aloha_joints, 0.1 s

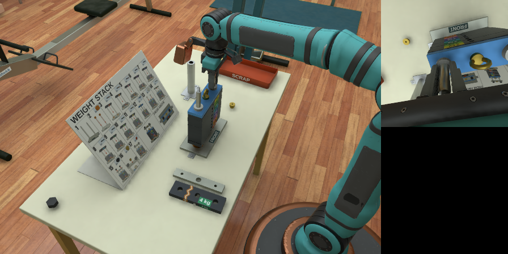R joints -25 -4 104 0 79 -19, 559 240 212, 1 1 -100, -70 72 0, 20. Base. Camera -282 629 914, 67 -24 -71, -34 -94 0
[-0.445, -0.072, 1.816, 0.008, 1.383, -0.330, 0.18, 0.000, 0.000, 0.000]

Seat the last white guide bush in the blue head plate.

[-0.448, -0.074, 1.781, 0.001, 1.427, -0.326, 0.33, 0.000, 0.000, 0.000]
